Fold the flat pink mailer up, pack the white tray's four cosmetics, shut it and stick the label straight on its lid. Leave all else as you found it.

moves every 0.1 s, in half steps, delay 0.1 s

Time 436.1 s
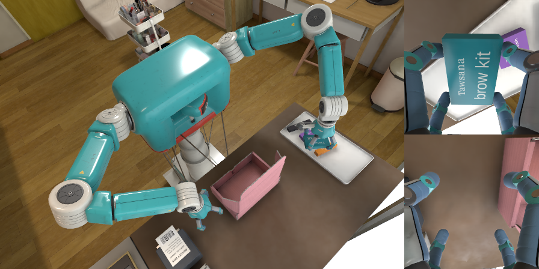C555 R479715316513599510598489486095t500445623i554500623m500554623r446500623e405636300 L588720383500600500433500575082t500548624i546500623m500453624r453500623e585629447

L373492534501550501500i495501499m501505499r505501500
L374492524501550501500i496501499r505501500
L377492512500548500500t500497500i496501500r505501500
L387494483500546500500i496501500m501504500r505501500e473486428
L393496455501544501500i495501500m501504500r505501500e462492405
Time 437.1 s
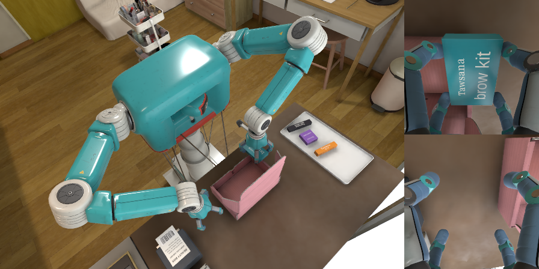C555 R479715316513599510598489486095t500445623i554500623m500554623r446500623e405636300 L526719372500600501509499600082t500548624i546500623m500453623r453500623e568623416

L433500392i495502500m501504500r505502500
L437502399i495502500m501504500r505502500e429538432
L446508410i495502500m501504500r505502500e433538443
L464526436i495502500m501504500r505502500e449542458
L479544463i495502500m501504500r505502500e467542471
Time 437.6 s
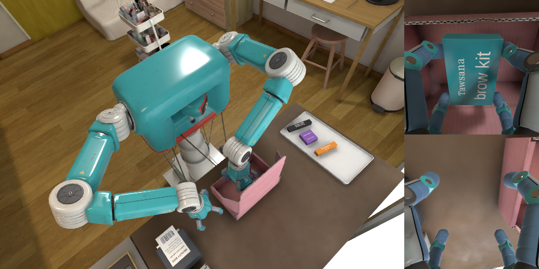C555 R479715316513599510598489486095t500445623i554500623m500554623r446500623e405636300 L508720344500600501512499599082t500548624i546500623m500453623r453500623e549633396

L492560485i495502500m501504500r505502500
L498568496i495502500m501504500r505502500
L500564500i495502500m501504500r505502500
L500548500i495502500m501504500r505502500
L501528501i495502500m501504500r505502500
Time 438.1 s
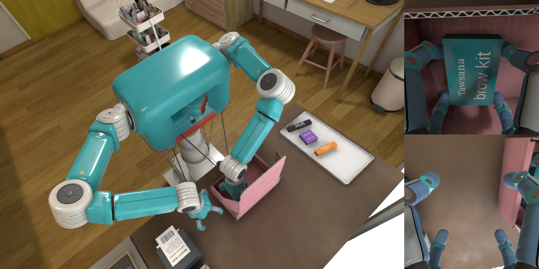C555 R479715316513599510598489486095t500445623i554500623m500554623r446500623e405636300 L505738339500600500512500599082t500548624i546500623m500453623r453500623e544648390

L500514503i496501500m501503500r504501500
L499504501t500499500i499500500m500501500r501500500
L499504501t500501500i501500500m500499500r499500500
Lt500503500i503500500m500498500r498500500
Lt500504500i504500500m500496500r497500500
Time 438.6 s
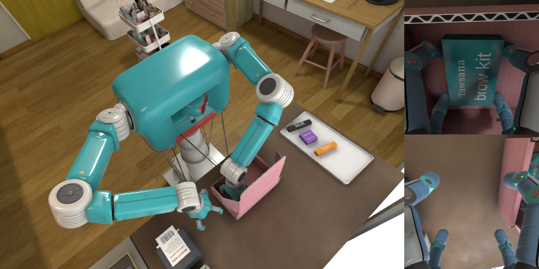C555 R479715316513599510598489486095t500445623i554500623m500554623r446500623e405636300 L505741339500600500512500599083t500549624i547500623m500452623r452500623e543649390

Lt500504500i504500500m500496500r496500500
Li504500500
Lt500501500i504500500
Li504500500
hold
hold
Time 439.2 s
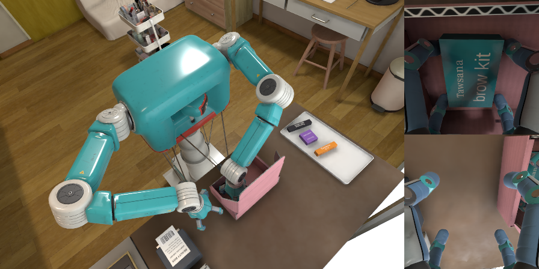C555 R479715316513599510598489486095t500445623i554500623m500554623r446500623e405636300 L505741339500600500512500599091t500553624i551500623m500448623r448500623e543649390

Li502500500
hold
hold
hold
hold
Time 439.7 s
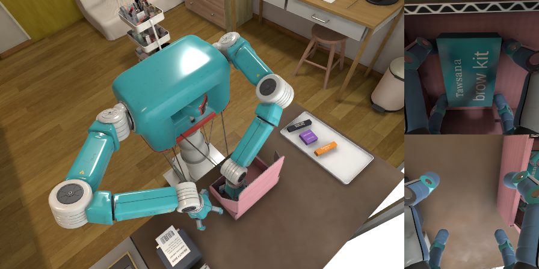C555 R479715316513599510598489486095t500445623i554500623m500554623r446500623e405636300 L505741339500600500512500599091t500553624i553500623m500448623r448500623e543649390

L499476501i500500501
L500450503t500495499i497500500m500505500r504500500e503460508
Re501494501 L503422511t500488500i489500500m500512500r512500500
L511408526
L530422556t500492500i490500500m500505500r505500500
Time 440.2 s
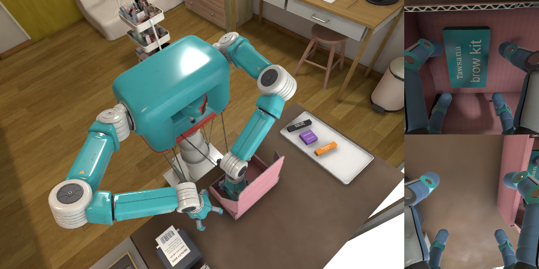C555 R479715316513599510598489486095t500445623i554500623m500554623r446500623e405636301 L506729341500600500512500599078t500546623i548500624m500455623r454500623e544642391

L549452586i495500500m500504500r504500500
L561474605m500503500r504500500
L569486618501502501500t500497499i495500499m500507499r508500499e579458583
L576492619501508501500t500498500i497500500m500503500r503500500e575468590
L583494611501516501500t500499500i499500500m500499500r499500500e572478599
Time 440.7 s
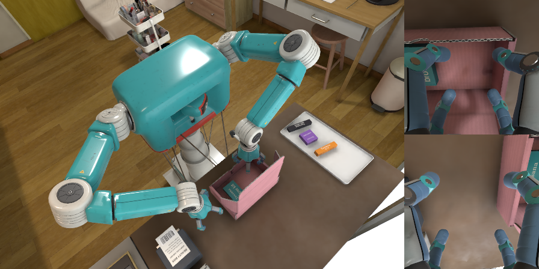C555 R479715316513599510598489486095t500445623i554500623m500554623r446500623e406636301 L522720366500600499514501599064t500539623i539500623m500462623r462500623e562626409

L595496601501526501500t500501500i501500500e570488611
L603498592501532501500t500501500
L606500586503532500500
L610500584501526499500
L611500583500516500500e530512631
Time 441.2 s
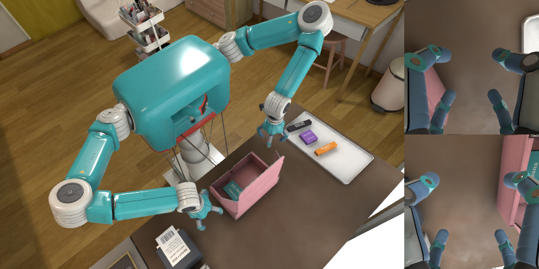C555 R479715316513599510598489486095t500445623i554500623m500554623r446500623e406636301 L550720392500600500538500593066t500540623i540500623m500460623r461500623e581624440

L610502581500508500500e517514625
L608504574e508520617
L601504571e502532606
L577502555
L549500535
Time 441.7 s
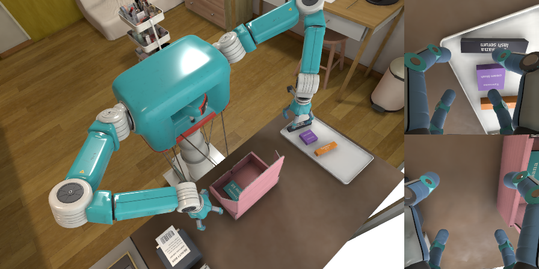C555 R479715317513599510598489486095t500445623i554500623m500554623r446500623e406636301 L581721414500600500543500590066t500540623i540500623m500460623r460500623e585631478

L524498516
L507498507500500500500
hold
hold
hold
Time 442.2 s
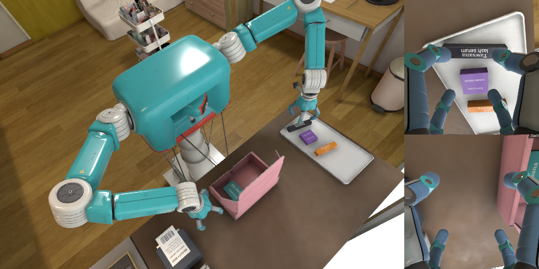C555 R479715316513599510598489486095t500445623i554500623m500554623r446500623e406636301 L585721416500600500543500590066t500540623i540500623m500460623r460500623e585632481

hold
L499496499
hold
hold
hold
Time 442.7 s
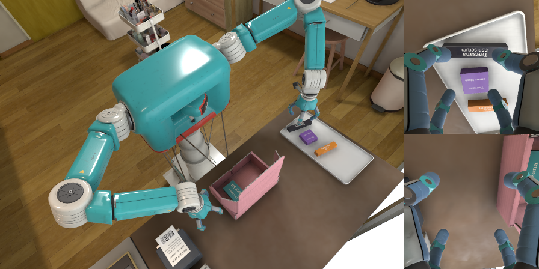C555 R479715316513599510598489486095t500445623i554500623m500554623r446500623e406636301 L584721416500600500543500590066t500540623i540500623m500460623r460500623e585632480

L503506500t500495500i495500500m500505500r505500500
L509518502
L517532505t500495500i495500500r505500500
L524544506500502500500t500496500i496500500m500505500r504500500
L523550504t500496499i494500499m500505499r505500499
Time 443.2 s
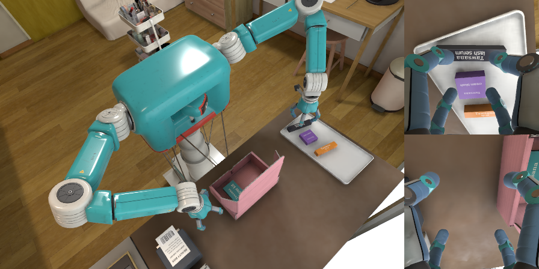C555 R479715316513599510598489486095t500445623i554500623m500554623r446500623e406636301 L588728416500600500543500590056t500534623i535500623m500465623r465500623e586634478

L519548503t500498500i498500500m500502500r502500500
L511542502t500497499i495500499m500504499r505500499
L504534501t500501501i501500501m500500501r500500501
L501524501i501500500
L499514501
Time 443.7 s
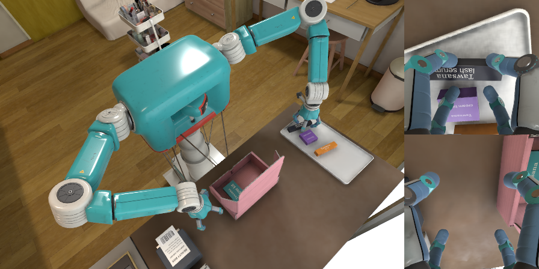C555 R479715316513599510598489486095t500445623i554500623m500554623r446500623e406636301 L591740417499600500544500590051t500532623i532500623m500468623r468500623e588639473

L499506501i501500500r499500500
hold
hold
Lt500495500i496500500m500505500r505500500
Lt500494500i495500500m500506500
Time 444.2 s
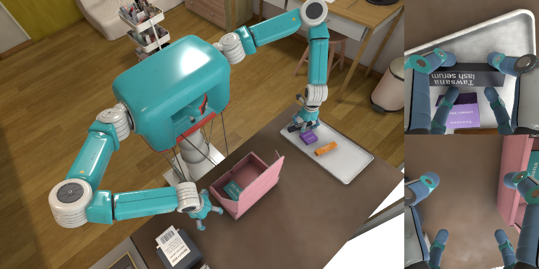C555 R479715316513599510598489486095t500445623i554500623m500554623r446500623e406636301 L591741417500600500544500590052t500533623i533500623m500468623r468500623e589639473

Lt500494500r505500500
Lt500494500i495500500m500506500r506500500
Lt500494500i495500500m500506500r506500500
Lt500494500i495500500m500506500r506500500
Lt500494500i495500500m500506500r506500500
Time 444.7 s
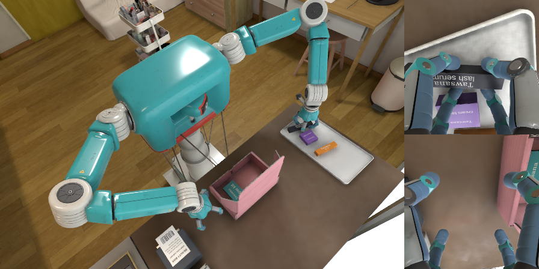C555 R479715316513599510598489486095t500445623i554500623m500554623r446500623e406636301 L591741417500600500544500590034t500523624i526500623m500476624r475500624e589639473

Lt500499500i495500500m500506500r501500500
Lt500497498i497500499m500504498r504500498
Lt500495498i495500498m500506497r507500497
L499496501t500494498
L499488501t500495498
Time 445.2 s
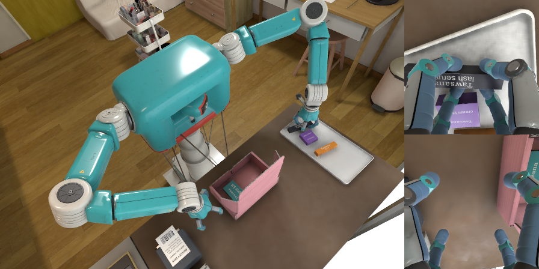C555 R479715316513599510598489486095t500445623i554500623m500554623r446500623e406636301 L591741417500600500544500590029t500522624i524500623m500479623r477500623e589639473

L499480501
L499470501e495486509
L499462501e492480512
L499466501
L499476501
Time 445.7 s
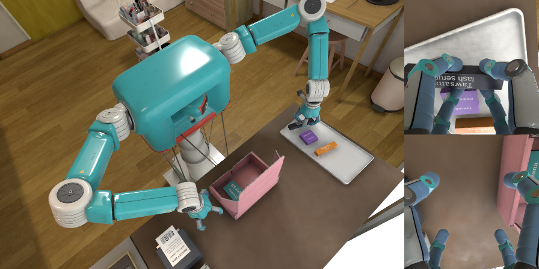C555 R479715316513599510598489486095t500445623i554500623m500554623r446500623e406636301 L591734417500600500544500590029t500521623i523500623m500479623r477500623e587636475

L500486500
hold
hold
hold
L490490496500490500500
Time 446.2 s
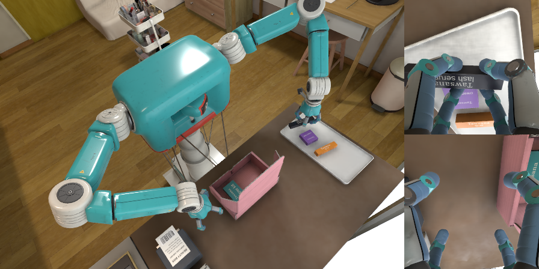C555 R479715316513599510598489486095t500445623i554500623m500554623r446500623e406636301 L591732417500600500544500590029t500521623i523500623m500479623r477500623e587635477

L481478491500476500500
L468464482500458500500
L453456474500442500500
L443458468500432500500
L436466464500426500500e498476460
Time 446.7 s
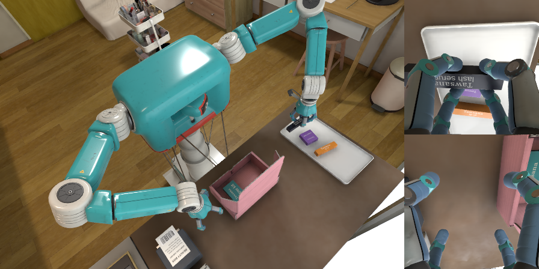C555 R479715316513599510598489486095t500445623i554500623m500554623r446500623e406636301 L583724412500600500509500600029t500521623i523500623m500479623r477500623e586633475

L430476462500424500500e498476448
L428484460500424500500e496480435
L430490459500424500500
L428492458499424501500
L424490456499426501500
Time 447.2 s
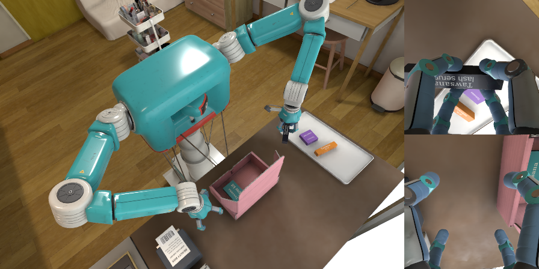C555 R479715316513599510598489486095t500445623i554500623m500554623r446500623e406636301 L561720399500600500437500577029t500521623i523500623m500479623r477500623e585626457

L422490455500428500500
L420492448500436500500e472484405
L414494440500444500500e461484396
L410496433500452500500e453490394
L408498429499460499500e446498396
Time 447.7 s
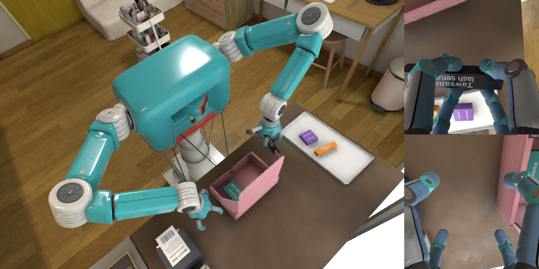C555 R479715316513599510598489486095t500445623i554500623m500554623r446500623e406635301 L541719385500600501407500536029t500521623i523500623m500479623r477500623e579623436

L420498421497468500500e442506406
L435500413497474500500
L459506413500484500500
L480516420500494500500
L491532447
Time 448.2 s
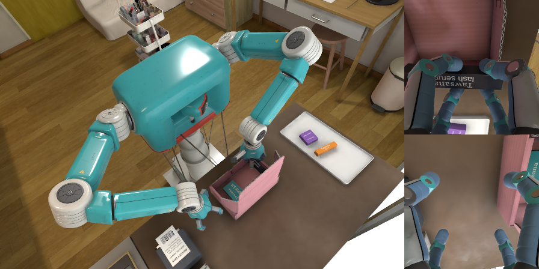C555 R479715316513599510598489486095t500445623i554500623m500554623r446500623e406636301 L523720363500600501401500512029t500521623i523500623m500479623r477500623e565626411

L498548472
L501562490t500496499i495501498r506501498
L501566499e492536479
L501556501e492532482
L499542501
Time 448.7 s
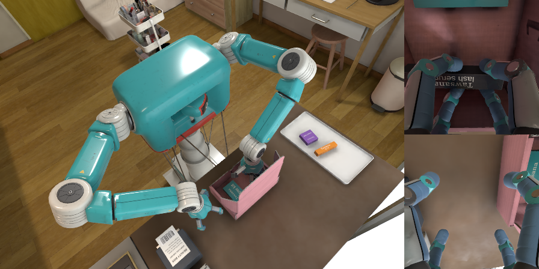C555 R479715316513599510598489486095t500445623i554500623m500554623r446500623e406636301 L523737357500600500401500513029t500522624i523500623m500479623r477500623e561638402

L499528501
L500512503t500497499i496501499m500504499r504501499
L500502503t500499500i499500500m500501500r501500500
Lt500501500i501500500m500499500r499500500
Lt500502500i502500500m500498500r498500500
Lt500504500i503500500m500497500r497500500
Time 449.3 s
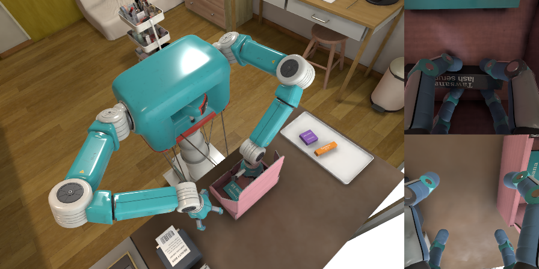C555 R479715316513599510598489486095t500445623i554500623m500554623r446500623e406636301 L523741357500600500401500513033t500523624i525500623m500477624r476500624e561641401

Lt500505500i504500500m500496500r495500500
L499498501t500507500i507500500m500493500r493500500
Li504500500m500495500r496500500
Lt500502500i502500500
hold
Li499500500
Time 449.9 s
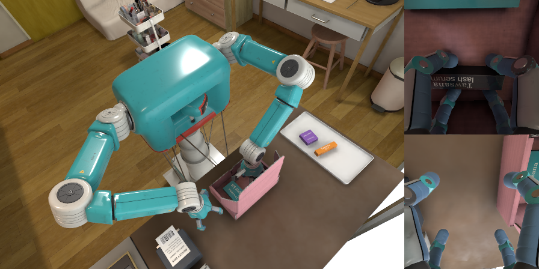C555 R479715316513599510598489486095t500445623i554500623m500554623r446500623e406636301 L522741357500600500401500513045t500530624i530500623m500471624r470500624e560642401

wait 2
L499478501t500500499
L499454501
L499426510
L500410524t500504500i504500500m500496500r497500500
L507420552t500511500i511500500m500489499r489500499e518432548
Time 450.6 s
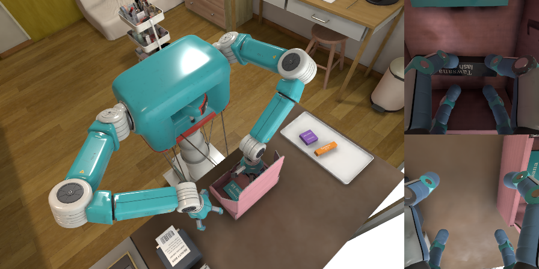C555 R479715316513599510598489486095t500445623i554500623m500554623r446500623e406636301 L523732358500600500401500513045t500529623i529500623m500471624r470500624e562636404

L516444578500504500500e529442561
L540468594500512500500r492500500e547462577
L564486597501518501500m500496500e559482590
L586496590501524501500e563494604
L601498576501526501500
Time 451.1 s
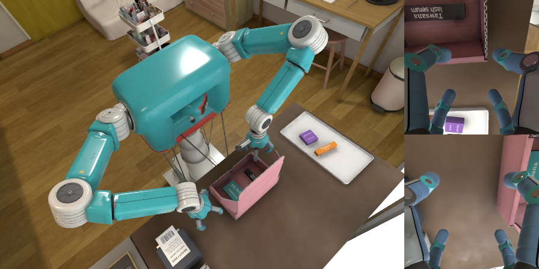C555 R479715316513599510598489486095t500445623i554500623m500554623r446500623e406636301 L534719380500600499403500523067t500540623i540500623m500460623r460500623e576623429

L609498554500522500500
L617500531501516499500
L624502505501510499500
L628502488
L633500479e511520518
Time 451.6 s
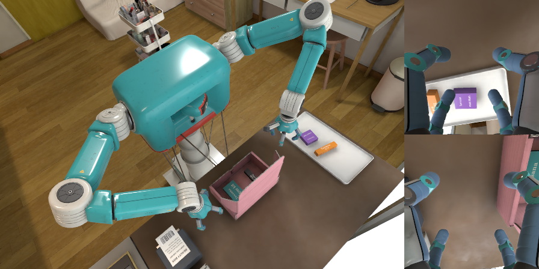C555 R479715316513599510598489486095t500445623i554500623m500554623r446500623e406636301 L567720389500600500407500537067t500540623i540500623m500460623r460500623e585628451

L632500478e509522502
L626500478e508526491
L616500480
L588498485
L556498491
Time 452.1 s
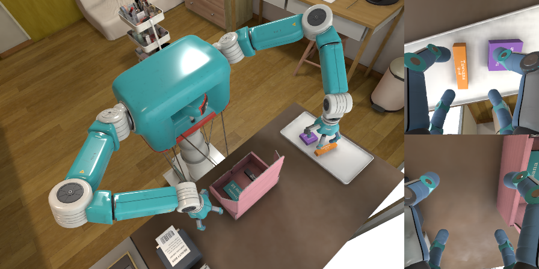C555 R479715316513599510598489486095t500445623i554500623m500554623r446500623e406636301 L600721384500600500407500537067t500540623i540500623m500460623r460500623e587635449

L525496496
hold
hold
L499498501
hold
hold
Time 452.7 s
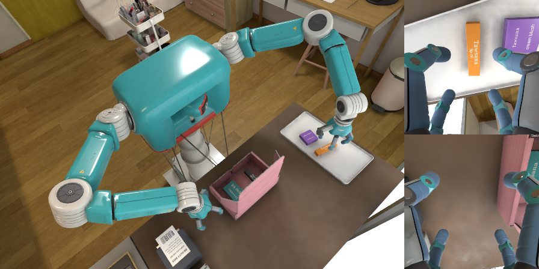C555 R479715316513599510598489486095t500445623i554500623m500554623r446500623e406636301 L605721383500600500407500538067t500540623i540500623m500460623r460500623e587636448

L500496503
hold
hold
L499498501
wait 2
L499512501500498500500
L497530503
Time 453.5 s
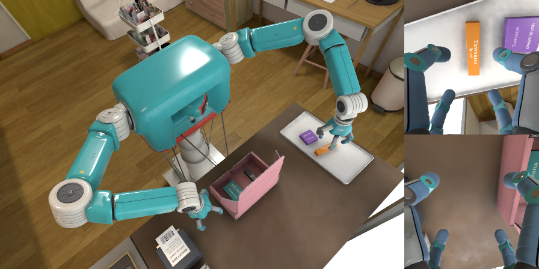C555 R479715316513599510598489486095t500445623i554500623m500554623r446500623e406636301 L606721383500600500407500537067t500540623i540500623m500460623r460500623e587636448

L497550503500496500500
L497562503500496500500
L497560503e503530481
L499550501500498500500e500524482
L500532500
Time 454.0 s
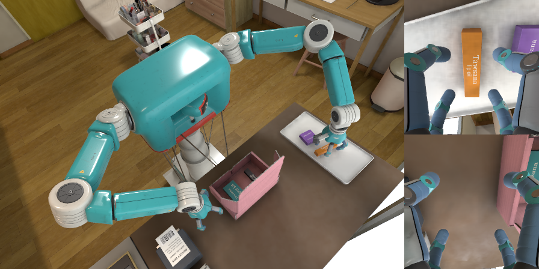C555 R479715316513599510598489486095t500445623i554500623m500554623r446500623e406636301 L605736384500600500406500535067t500540623i540500623m500460623r460500623e588643445

L500518503
L499506501
hold
hold
Lt500496500i496500500m500504500r505500500
Lt500495500i495500500m500505500
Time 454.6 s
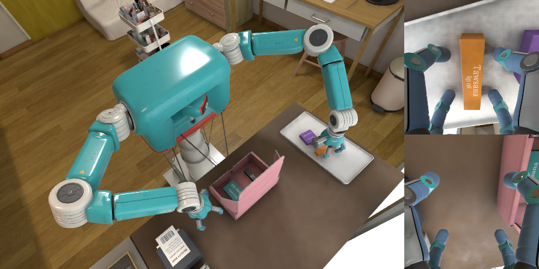C555 R479715316513599510598489486095t500445623i554500623m500554623r446500623e405636301 L605741384500600500406500534067t500540623i540500623m500460623r460500623e588646443

Li495500500m500505500r505500500
Lt500495500i495500500m500505500r506500500
Lt500495500i495500500m500505500r506500500
Lt500495500i495500500m500505500r506500500
Lt500495500i495500500m500505500r506500500
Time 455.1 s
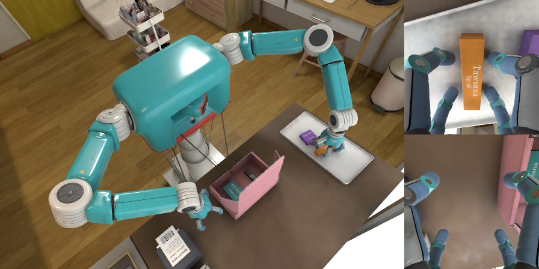C555 R479715316513599510598489486095t500445623i554500623m500554623r446500623e406636301 L605741384500600500406500534051t500532623i532500623m500467623r468500624e588646443

Lt500495500i495500500m500505500r506500500
Lt500495500i495500500m500505500r506500500
Lt500495500i495500500m500505500r506500500
Lt500495500i495500500m500505500r506500500
Lt500495500i495500500m500505500r506500500
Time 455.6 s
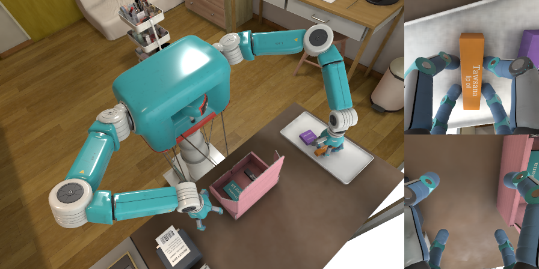C555 R479715316513599510598489486095t500445623i554500623m500554623r446500623e406636301 L605741384500600500406500534037t500525623i526500623m500474623r476500624e588646443

Lt500495500i495500500m500505500r506500499
Lt500499500i498500500m500502500r503500499
Lt500497499i494500498m500506498r507500497
Lt500497498i494500497m500506497
L500496500
L500490500m500505498
L499480501r506500498
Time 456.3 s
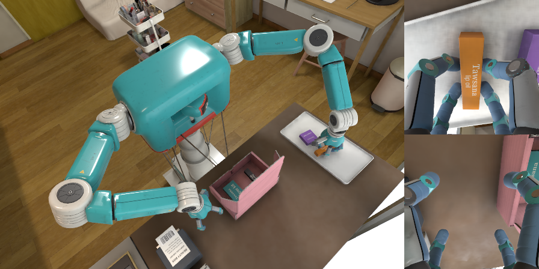C555 R479715316513599510598489486095t500445623i554500623m500554623r446500623e406636301 L605740384500600500406500534033t500522623i523500623m500476623r479500623e588646443

L499468501
L499460501
L499464501
L499474501
L499486501
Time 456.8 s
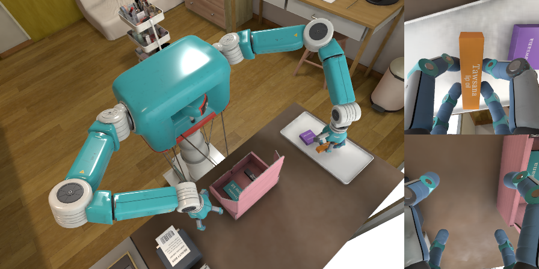C555 R479715316513599510598489486095t500445623i554500623m500554623r446500623e406636301 L605732384500600500406500534033t500522623i523500623m500476623r479500624e588642446

L499494501
hold
hold
L483484504500512500500
L462472506500524500500
L434458511500540500500e494462522
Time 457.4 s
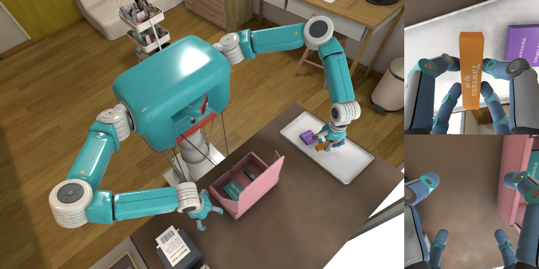C555 R479715316513599510598489486095t500445623i554500623m500554623r446500623e406636301 L603730384500600500408500540033t500522623i523500623m500476623r479500624e588641446

L409450515500556500500e492454525
L391458518500560500500
L379472521500560500500
L374482522500560500500
L371486519500560500500
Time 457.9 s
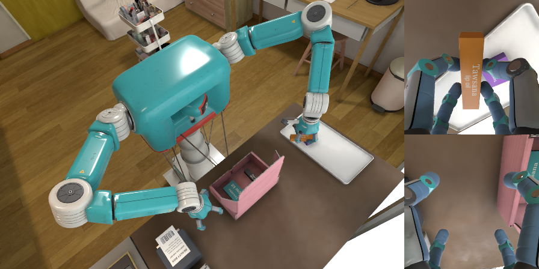C555 R479715316513599510598489486095t500445623i554500623m500554623r446500623e406636301 L572720389500600500445500584033t500522623i523500623m500476623r479500624e586630452

L373490510501556501500e485480460
L378492499501554501500e478480438
L385494473500550500500
L394494448500544500500
L398496431500540500500
